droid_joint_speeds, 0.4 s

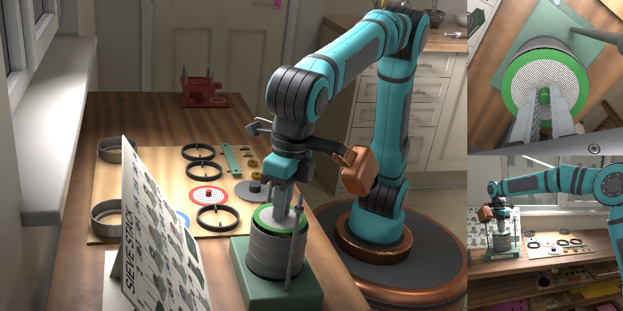R joints -34 17 80 0 83 -93, 698 434 166, 0 0 -100, -80 -61 0, 13. Camera 1098 1099 647, -37 -82 -44, -93 37 7

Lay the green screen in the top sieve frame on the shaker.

[-0.01, 0.01, 0.11, 0.00, -0.11, 0.01, 0.94]
